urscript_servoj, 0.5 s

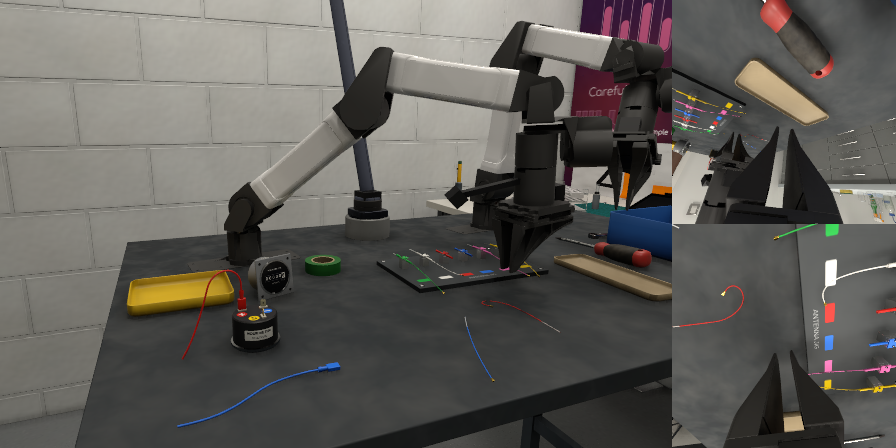R joints 46 51 49 77 86 -40, 387 18 40, -2 9 -100, -100 7 2, 15. L joints -3 6 100 61 61 -67, 398 269 115, 21 -47 -86, 92 38 1, 13. Camera 859 -524 252, -87 45 -22, 46 89 0
servoj([0.8062, 0.8918, 0.8528, 1.3462, 1.4993, -0.6940]) # right
rq_move(204) # right
servoj([-0.0465, 0.1119, 1.7432, 1.0734, 1.0679, -1.1745]) # left
rq_move(211) # left

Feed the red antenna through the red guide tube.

servoj([0.7828, 0.8701, 0.8966, 1.3477, 1.4979, -1.0747]) # right
